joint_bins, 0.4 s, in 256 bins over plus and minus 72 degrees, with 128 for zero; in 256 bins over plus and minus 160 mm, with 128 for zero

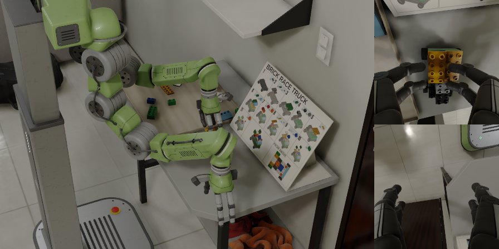R joints 55 -6 46 78 107 163 -30, 311 -530 101, 0 0 -100, 14 99 0, 126, tips 18 -74 147, 18 74 147, -18 74 147, -18 -74 147. L joints -36 12 35 57 143 123 -104, 483 -126 62, 3 -13 -99, -16 -98 13, 36, tips 18 26 131, 18 -26 130, -18 -26 131, -18 26 131. Torso joints 651. Base. Camera -323 -1700 1439, 32 72 -61, 91 -41 0

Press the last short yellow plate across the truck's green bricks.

128 128 128 128 128 128 128 255 128 128 128 128 128 128 128 128 128 128 128 128 127 129 129 127 126 130 127 28 128 120 128 128 136 128 128 136 128 128 120 128 128 128 128 128
